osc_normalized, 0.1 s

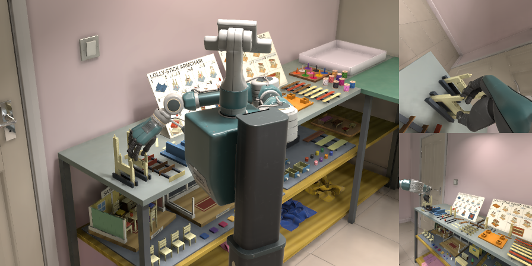R 529 93 88, 38 15 -91, -33 94 2, 22, tips 15 28 124, 24 66 125, 6 65 125, -10 40 66, -21 39 60. Base. Camera -1165 732 1037, 80 -42 -43, -46 -89 1

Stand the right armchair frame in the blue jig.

[0.002, -0.002, -0.022, 0.000, 0.000, 0.000, 0.53, 0.000, 0.000, 0.000, 0.000, 0.000, 0.000, 0.000, 0.000, 0.000, 0.000, 0.000, 0.000, 0.000, 0.000, 0.000, 0.000, 0.000, 0.000]
